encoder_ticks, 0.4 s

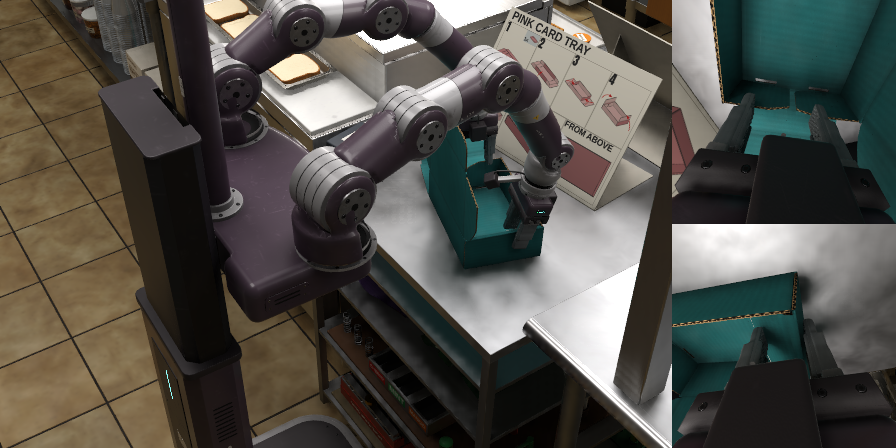R joints -6 69 3 76 17 39 10, 513 -100 55, -12 18 -98, -33 -94 -13, 44. L joints -8 58 26 54 0 42 -102, 563 119 82, 1 -1 -100, -94 33 -2, 65. Torso joints 812. Base. Camera -469 -1185 1287, 36 68 -64, 86 -50 -4
1981,2837,2082,2912,2247,2493,2164,44,1959,2704,2348,2659,2052,2520,889,65,812,0,0,2048

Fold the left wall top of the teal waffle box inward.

1960,2903,2069,2849,2128,2523,2276,30,1960,2720,2344,2649,2051,2527,890,66,811,0,0,2048
